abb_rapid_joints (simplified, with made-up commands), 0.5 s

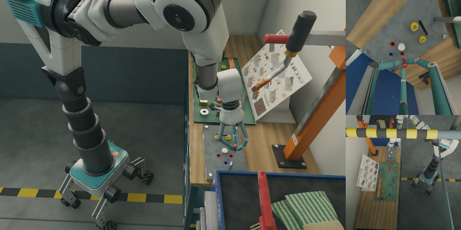R joints 24 121 -86 126 51 -35 79, 163 -689 863, 0 -29 -96, 76 -63 19, 10, tips 0 -9 198, 11 7 199, -10 7 199. Torso joints 400. Base. Camera -412 -741 1583, 60 35 -72, 52 -86 2
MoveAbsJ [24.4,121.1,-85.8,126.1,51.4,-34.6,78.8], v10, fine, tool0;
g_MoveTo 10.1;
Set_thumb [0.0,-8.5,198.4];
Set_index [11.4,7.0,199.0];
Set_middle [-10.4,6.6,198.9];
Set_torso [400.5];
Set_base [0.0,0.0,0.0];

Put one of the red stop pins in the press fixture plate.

MoveAbsJ [24.1,117.8,-86.9,123.7,50.4,-34.3,79.6], v50, fine, tool0;
g_MoveTo 0.0;
Set_thumb [0.0,4.6,193.4];
Set_index [-10.4,-5.0,189.1];
Set_middle [9.6,-4.2,190.0];
Set_base [0.1,0.0,0.0];
